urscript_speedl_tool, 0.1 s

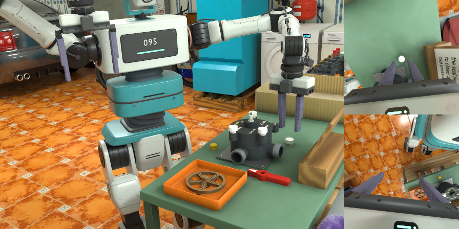R -247 220 1021, 0 100 0, 92 0 40, 128. L 351 460 1097, 0 100 0, 71 0 -71, 42. Camera 528, -2 34 94, 100 7 0

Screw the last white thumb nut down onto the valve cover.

speedl(in_tool([0.000, 0.000, 0.000, 0.00, 0.00, 0.00]), a=5) # right
rq_move(0) # right
speedl(in_tool([0.005, 0.006, 0.063, 0.01, 0.01, -0.75]), a=5) # left
rq_move(171) # left
